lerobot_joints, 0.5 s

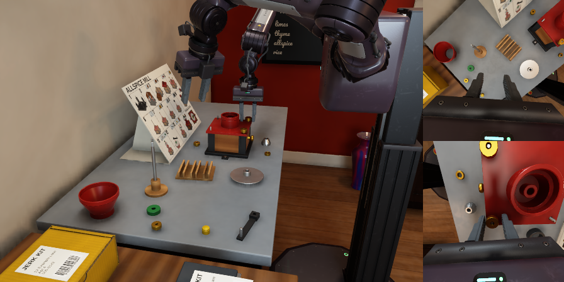R joints 122 29 -128 124 -58 12 -93, 379 -119 106, -1 0 -100, 100 3 -1, 33. L joints 152 63 -133 111 -76 27 -93, 478 295 302, 24 -19 -95, -73 -68 -5, 40. Torso joints 703. Base. Camera 252 1127 553, 19 -90 -40, -98 -21 -1
{"right_j1.pos": 121.5, "right_j2.pos": 29.5, "right_j3.pos": -127.9, "right_j4.pos": 123.8, "right_j5.pos": -58.1, "right_j6.pos": 11.9, "right_j7.pos": -93.4, "right_grip.pos": 30, "left_j1.pos": 152.0, "left_j2.pos": 63.3, "left_j3.pos": -133.0, "left_j4.pos": 110.7, "left_j5.pos": -76.2, "left_j6.pos": 26.8, "left_j7.pos": -92.5, "left_grip.pos": 37, "t1.pos": 702.5, "forward.pos": 0.0, "left.pos": 0.0, "turn_left.pos": 0.0}

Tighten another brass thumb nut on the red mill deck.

{"right_j1.pos": 122.3, "right_j2.pos": 28.8, "right_j3.pos": -128.8, "right_j4.pos": 123.8, "right_j5.pos": -57.1, "right_j6.pos": 12.2, "right_j7.pos": -128.6, "right_grip.pos": 0, "left_j1.pos": 152.0, "left_j2.pos": 63.2, "left_j3.pos": -133.0, "left_j4.pos": 110.6, "left_j5.pos": -76.1, "left_j6.pos": 26.8, "left_j7.pos": -92.6, "left_grip.pos": 37, "t1.pos": 702.5, "forward.pos": 0.0, "left.pos": 0.1, "turn_left.pos": 0.0}
